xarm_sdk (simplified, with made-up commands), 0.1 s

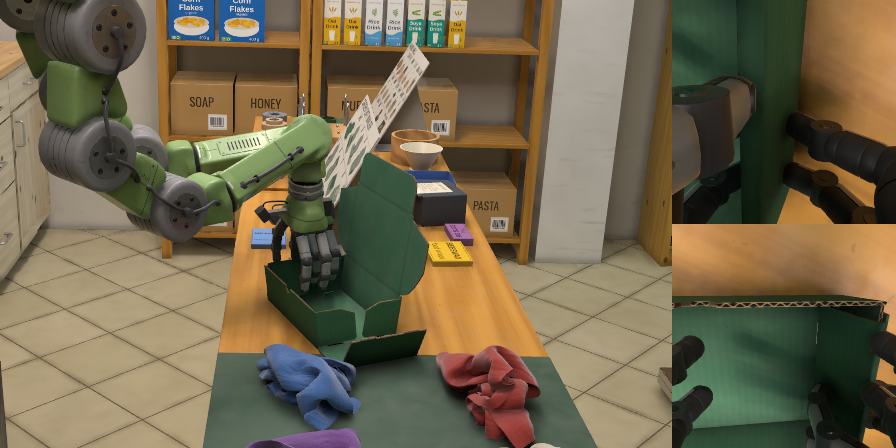R 480 -28 921, 2 12 -99, 1 99 12, 101, tips 18 -57 147, 18 60 146, -18 59 146, -18 -57 146. L 547 37 874, 0 -26 -97, 1 97 -26, 15, tips 18 7 142, 18 -24 146, -18 -25 146, -18 6 143. Base. Camera -272 -1541 1592, 45 83 -33, 88 -47 3
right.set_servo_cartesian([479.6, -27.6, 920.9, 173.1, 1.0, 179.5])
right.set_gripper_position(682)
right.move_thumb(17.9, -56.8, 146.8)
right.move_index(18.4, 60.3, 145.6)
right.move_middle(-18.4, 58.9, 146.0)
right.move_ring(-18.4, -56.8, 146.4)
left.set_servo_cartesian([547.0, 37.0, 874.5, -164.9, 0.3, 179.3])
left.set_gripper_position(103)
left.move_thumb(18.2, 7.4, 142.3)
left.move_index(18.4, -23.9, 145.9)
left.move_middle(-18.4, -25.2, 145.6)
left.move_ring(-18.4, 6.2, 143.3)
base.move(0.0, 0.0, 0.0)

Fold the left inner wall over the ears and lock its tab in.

right.set_servo_cartesian([475.0, -41.5, 890.1, 180.2, -0.1, 179.0])
right.set_gripper_position(562)
right.move_thumb(18.0, -56.6, 146.5)
right.move_index(18.4, 17.0, 144.6)
right.move_middle(-18.4, 18.2, 145.1)
right.move_ring(-18.4, -57.2, 146.3)
left.set_servo_cartesian([548.6, 30.3, 873.7, -165.1, 0.0, 179.2])
left.set_gripper_position(23)
left.move_thumb(18.2, 6.6, 141.4)
left.move_index(18.4, -22.9, 144.5)
left.move_middle(-18.4, -24.2, 144.6)
left.move_ring(-18.4, 6.1, 142.5)
